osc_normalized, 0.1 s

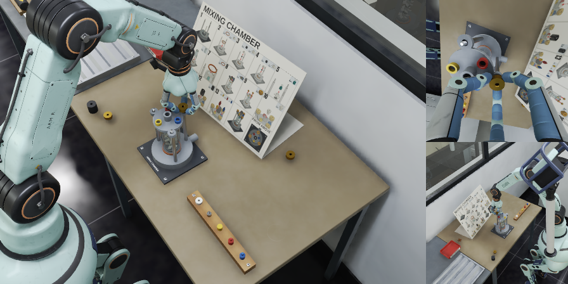R 425 104 186, -1 0 -100, 98 -21 0, 21, tips 0 -19 146, 17 9 146, -16 10 147. Base. Camera -9 -684 1235, 33 49 -81, 82 -57 -1

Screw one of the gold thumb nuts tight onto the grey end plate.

[0.000, 0.000, 0.000, 0.000, 0.000, -0.329, 0.91, 0.000, 0.000, 0.000, 0.000, 0.000, 0.000, 0.000, 0.000, 0.000, 0.000, 0.000, 0.000]
